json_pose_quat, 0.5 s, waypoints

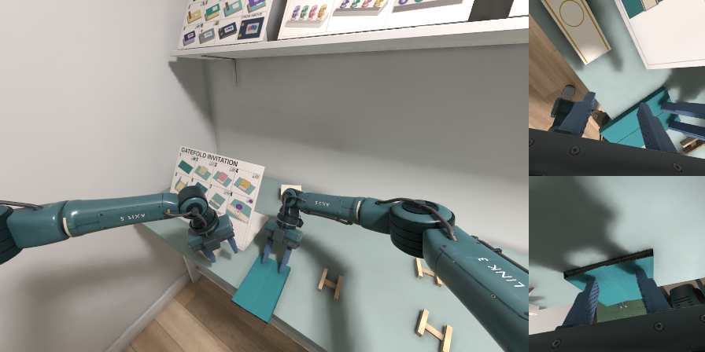R 459 -28 25, -50 30 -81, -52 -85 0, 50. L 457 121 74, 7 -22 -97, 28 -93 23, 58. Base. Camera 119 0 533, 87 0 -50, 0 -100 0
{"right": {"position": [0.459, -0.028, 0.025], "rotation": [0.083, -0.917, 0.257, 0.294], "gripper": 0.050}, "left": {"position": [0.457, 0.121, 0.074], "rotation": [0.117, 0.982, 0.145, 0.018], "gripper": 0.058}, "base": [0.000, 0.000, 0.000]}

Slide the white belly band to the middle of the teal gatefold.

{"right": {"position": [0.458, -0.031, 0.019], "rotation": [0.084, -0.917, 0.256, 0.292]}, "left": {"position": [0.488, 0.160, 0.072], "rotation": [0.060, 0.948, 0.313, 0.021]}}
